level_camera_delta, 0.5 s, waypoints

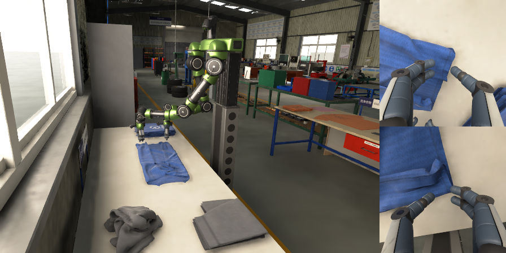R -170 682 1979, 0 100 -3, -10 3 99, 30, tips 0 -24 145, 12 23 147, -12 23 146. L -378 682 1919, 1 100 -3, -49 3 87, 30, tips 0 24 145, 12 -23 146, -12 -23 146. Base. Camera 746, 1 28 96, 100 -3 0

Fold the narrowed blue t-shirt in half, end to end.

R492544507491500500501t500500500i500500500m500500500 L502543508490500494501t500500500i500500500m500500500 B500500500
